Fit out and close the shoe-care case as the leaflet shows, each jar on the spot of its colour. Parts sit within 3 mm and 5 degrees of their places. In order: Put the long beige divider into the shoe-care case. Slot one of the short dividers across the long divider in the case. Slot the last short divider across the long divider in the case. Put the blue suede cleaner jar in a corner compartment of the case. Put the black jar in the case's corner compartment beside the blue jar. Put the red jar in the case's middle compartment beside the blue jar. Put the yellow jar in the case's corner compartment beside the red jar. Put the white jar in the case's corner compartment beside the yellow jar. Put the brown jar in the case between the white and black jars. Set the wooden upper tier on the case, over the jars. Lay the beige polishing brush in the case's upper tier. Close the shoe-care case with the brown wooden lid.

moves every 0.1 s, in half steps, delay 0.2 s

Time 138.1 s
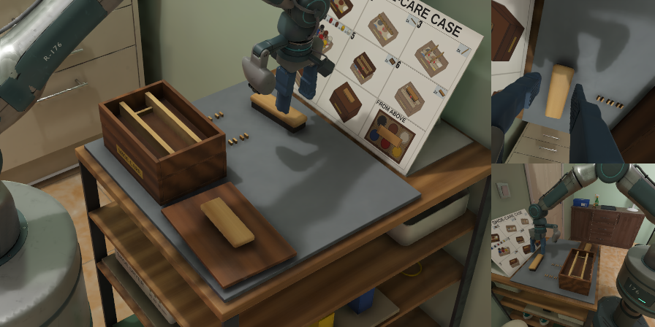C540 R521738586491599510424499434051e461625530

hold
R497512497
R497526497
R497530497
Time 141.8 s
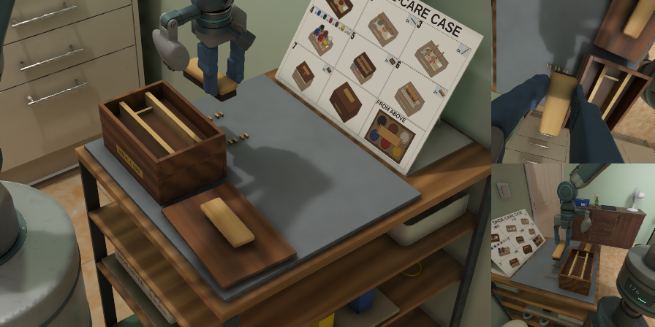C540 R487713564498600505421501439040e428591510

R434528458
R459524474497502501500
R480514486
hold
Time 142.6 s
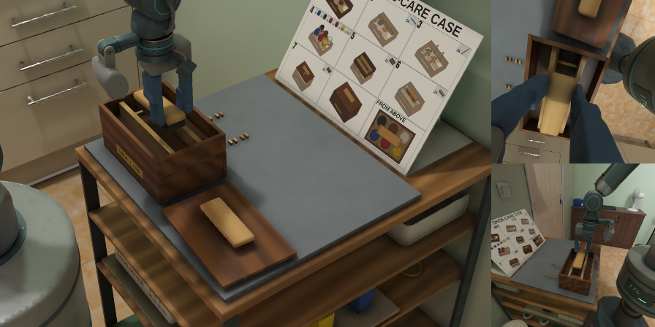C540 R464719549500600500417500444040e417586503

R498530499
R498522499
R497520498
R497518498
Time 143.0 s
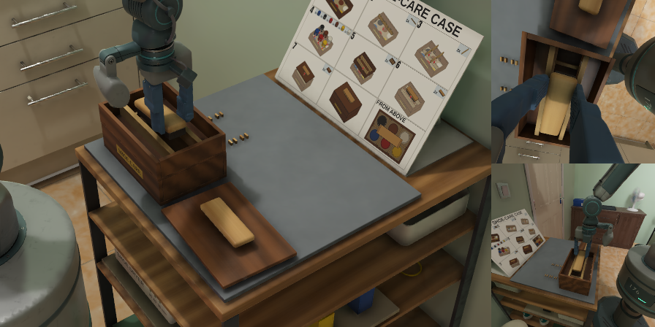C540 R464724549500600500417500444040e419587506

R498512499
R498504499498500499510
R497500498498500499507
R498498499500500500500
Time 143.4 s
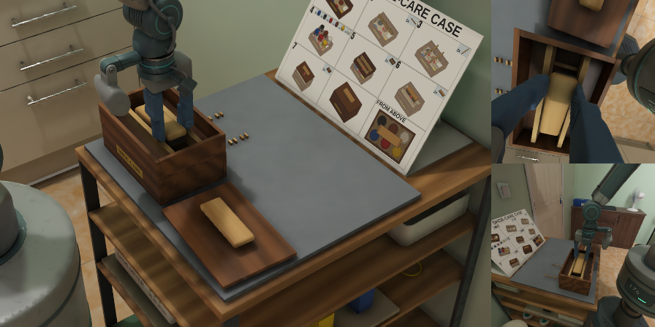C540 R464728549500600500417500444040e422589508

hold
hold
hold
hold
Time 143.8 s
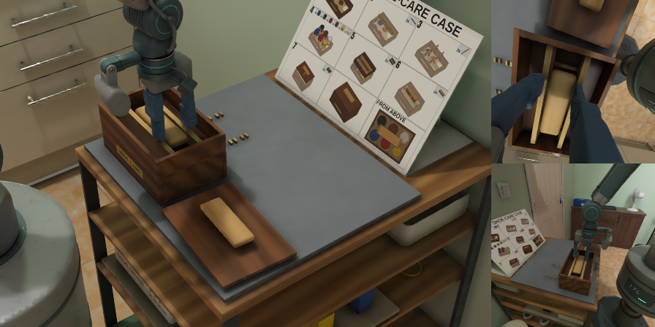C540 R464729549500600499417500444047e422589509

hold
R497476498
R496456495500500500507
R503454485
R512466472
R528482449500502500500
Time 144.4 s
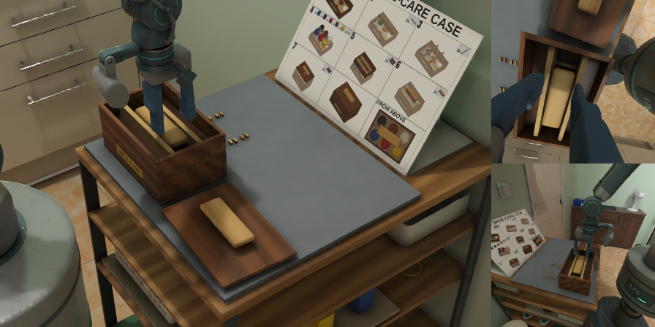C540 R463723549500600499417500444049e419587506

R539494428
R547498411500502500500
R551500404
R552516403501502498500
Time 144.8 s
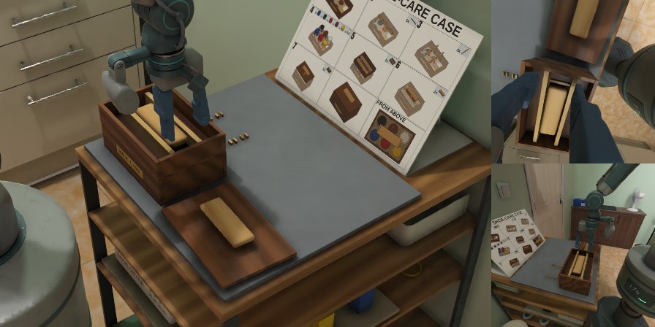C540 R470720537499600500417499445054e418586500

R554534404499504497500
R550556408
R545570417498502499500
R531560439
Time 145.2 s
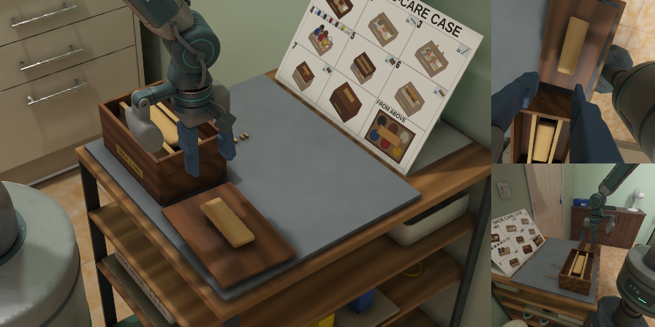C540 R482725517500600501416500446054e425586494

R518538460
R505516480
hold
R498500499
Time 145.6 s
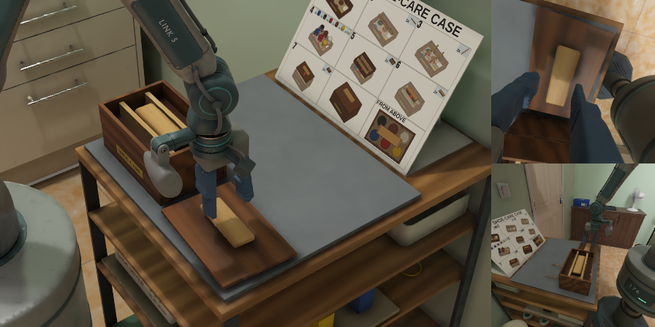C540 R488736506499600501415500447054e438592492

hold
hold
hold
R499512497
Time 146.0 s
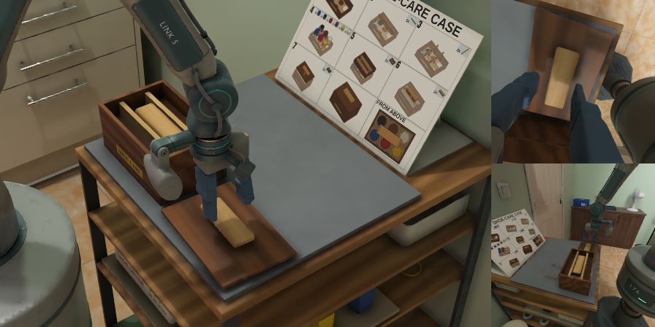C540 R488737506500600500415500447054e439592492

R499528497
R499534497
R498530499
R498526499
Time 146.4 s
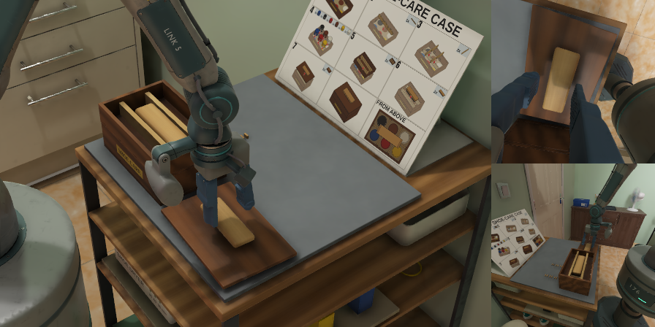C540 R489741505500600500415500447054e442594493

R500520500
R502512501
R503504502
hold
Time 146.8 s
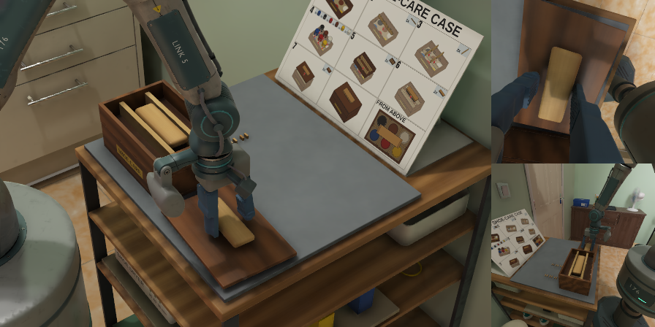C540 R489746506500600500415500447054e447597494

hold
R498498499500500500460
R498498499500500500460
R498498499500500500460
R499498497500500500460
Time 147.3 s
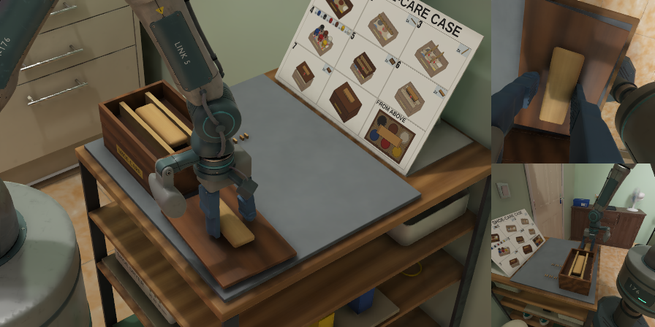C540 R489747506500600500415500447054e448598495

R498498496500500500490
R498498499500500500490
R498498499500500500490
hold
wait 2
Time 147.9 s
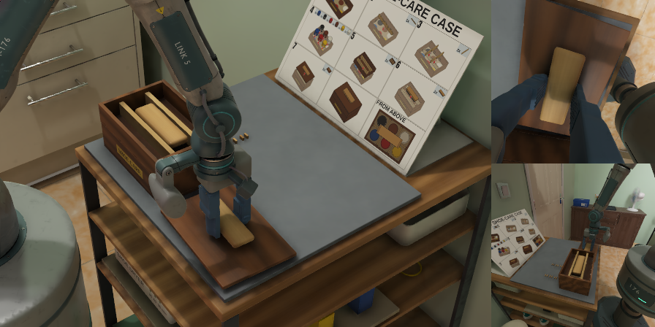C540 R489747506500600500415500447041e448598495

hold
R498476499
R498448499
R497412498
R496386500
R493376512
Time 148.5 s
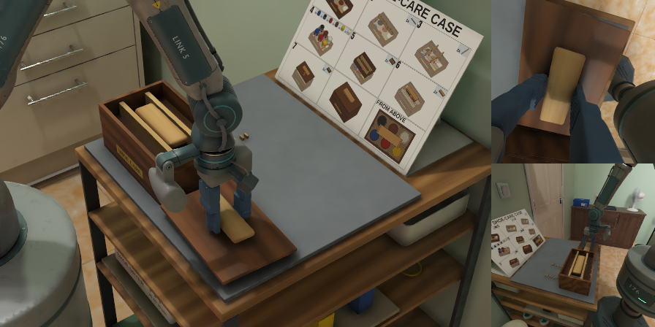C540 R490742506500600500415500447041e444595494

R484384530
R469416561
R454450589500498500500
R442478608500496500500
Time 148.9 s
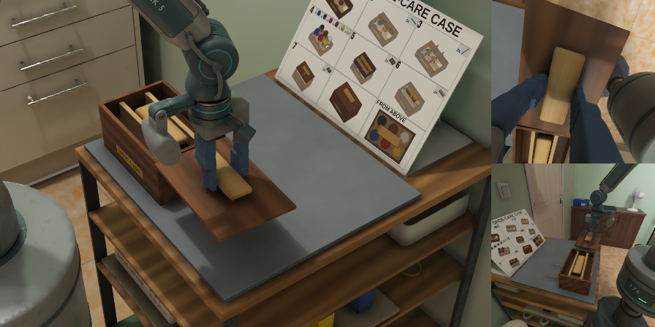C540 R488719509500600500415500447041e424586490

R438490617
R436498618503496499500
R436498618504496500500
R439498611503496502500
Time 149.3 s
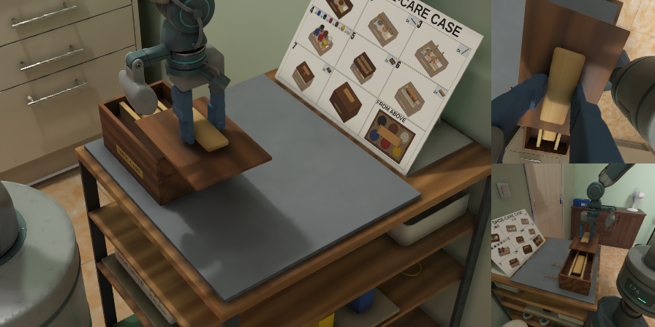C540 R477712530500600499416500446041e416584494

R445496600
R459498574
R474498545503498499500
R486498520
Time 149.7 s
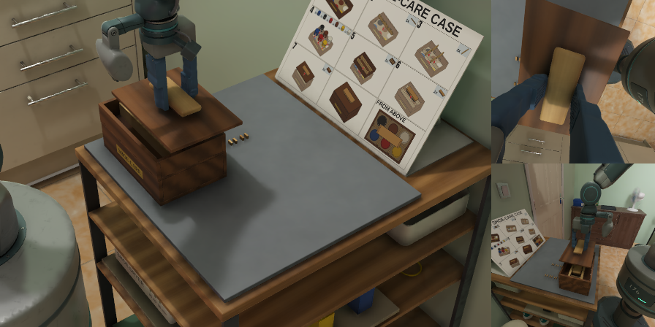C540 R464712554500600499418499443041e415585503

hold
hold
hold
R498496499
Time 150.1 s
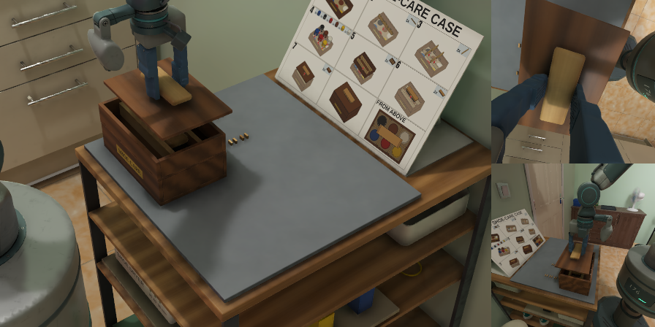C540 R461712560500600500418500443041e414586505

hold
R492502494
R485510490
R482514487
R484514489503500500500
R489512492
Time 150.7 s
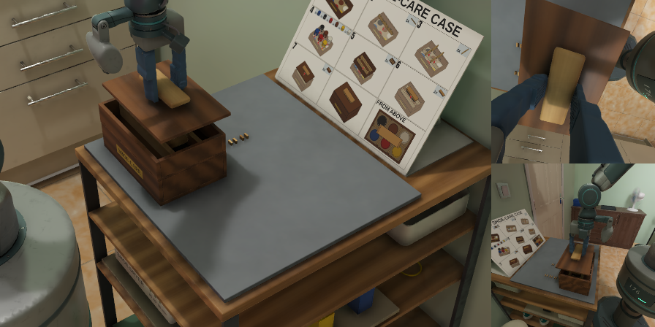C540 R460714559500600500418500443041e414586505

R495512494
R498512499
R498514499
R498510499500500500500
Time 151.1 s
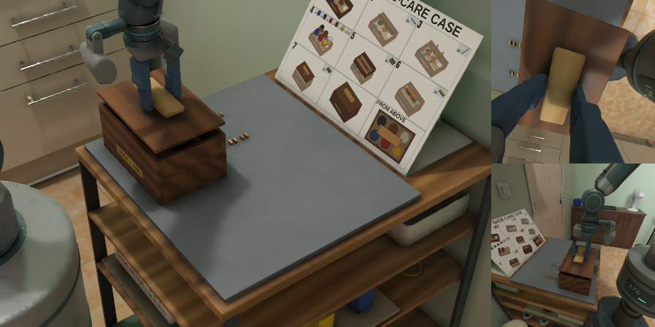C540 R458718558500600501418501443041e414586506

R497506498
R498506499
R498508499
hold
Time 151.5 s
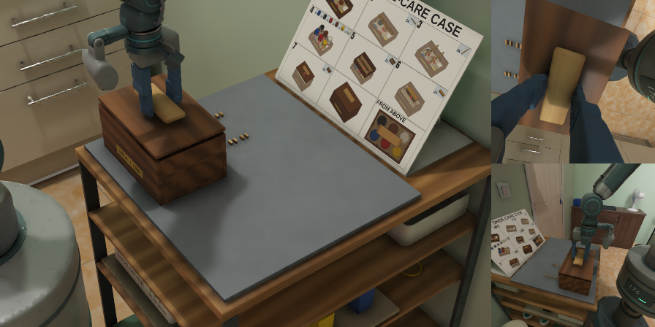C540 R458721558500600501418500443041e416587508

R498498496
hold
hold
R498496499
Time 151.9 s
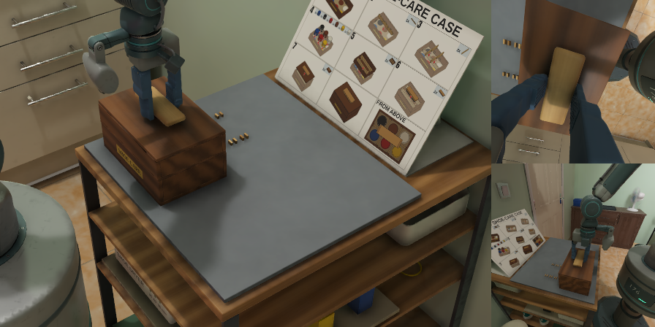C540 R458722558500600501418500443041e417587509

hold
R498498499500500500511
hold
hold
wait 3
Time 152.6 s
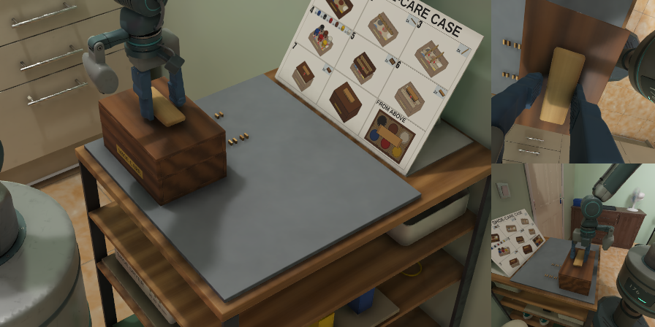C540 R458722558500600500418500443052e417587509

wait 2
R497474498
R497448498
R497414498
R497392498500500500515
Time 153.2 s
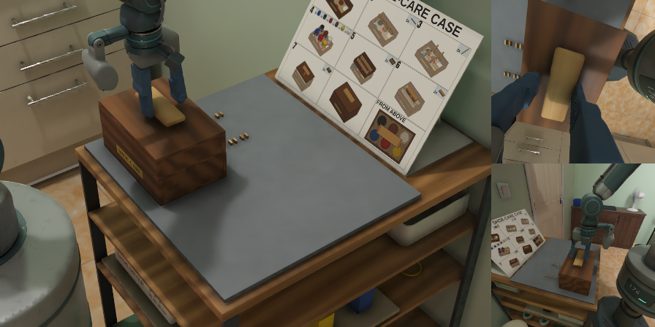C540 R458721558500600500418500443052e416587508

R495384494
R491394489500500500535
R485426480
R479462474
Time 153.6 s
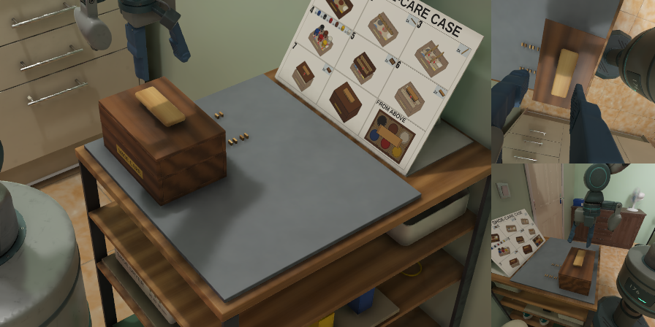C540 R457700557500600501418500443067e407583496

R483486476
R487494484
R492498490
hold
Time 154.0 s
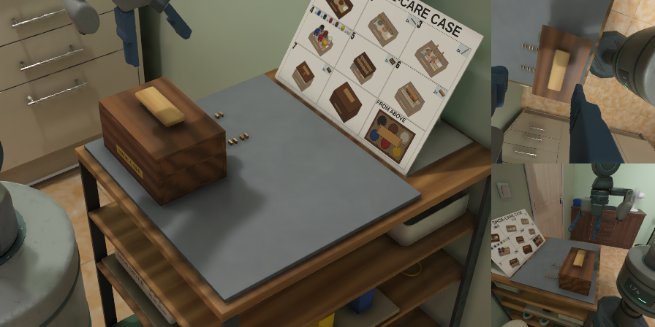C540 R454690553500600501418500443090e400581489

hold
hold
hold
hold
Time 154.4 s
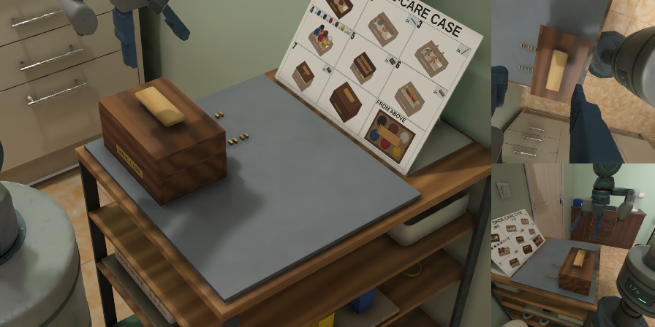C540 R453690552500600501418500443090e399581488

hold
hold
hold
hold
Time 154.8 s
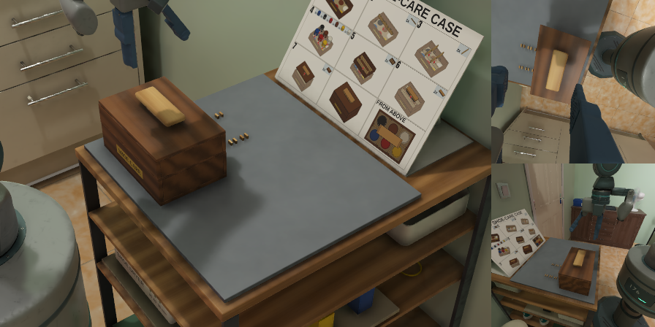C540 R453690552500600501418500443090e399581488

hold
hold
hold
hold
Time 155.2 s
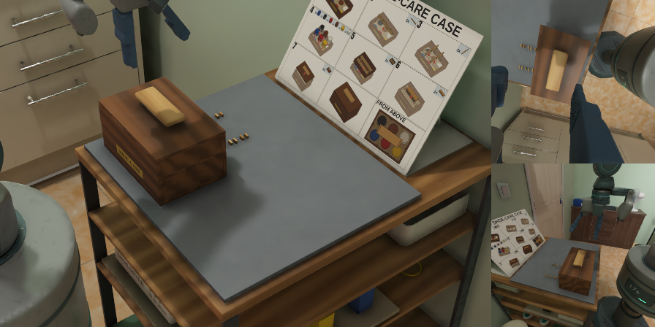C540 R453690552500600501418500443090e399581488

done
